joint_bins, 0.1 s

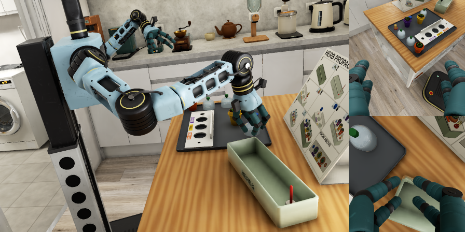R joints 43 63 -33 91 72 -89 83, 526 -405 965, 22 8 -97, 38 -92 1, 19, tips 19 -17 131, 19 18 131, -19 17 131, -19 -17 131. L joints -10 66 41 117 -67 89 -124, 406 321 1139, 36 -65 -66, -86 -51 3, 112, tips 19 66 131, 19 -66 131, -19 -66 131, -19 66 131. Torso joints 718. Camera 160 -1163 1385, 15 91 -39, 96 -22 -15

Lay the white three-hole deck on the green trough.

130 123 124 134 127 122 123 43 128 128 128 128 128 128 128 128 128 128 128 128 128 128 128 128 128 128 128 255 128 128 128 128 128 128 128 128 128 128 128 128 128
